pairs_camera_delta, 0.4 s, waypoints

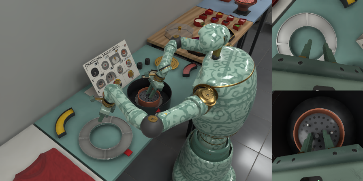R 85 25 1561, -40 77 50, -35 -63 70, 32. L -189 142 1322, -38 65 66, 11 -67 73, 34. Base. Camera 1130, 0 -74 -67

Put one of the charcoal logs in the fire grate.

R: position x=+1 y=-8 z=-5 rotation rx=+0.0 ry=-0.1 rz=+0.1 | L: position x=+1 y=+0 z=+1 | base forward=+0 left=-1 turn_left=+0.1
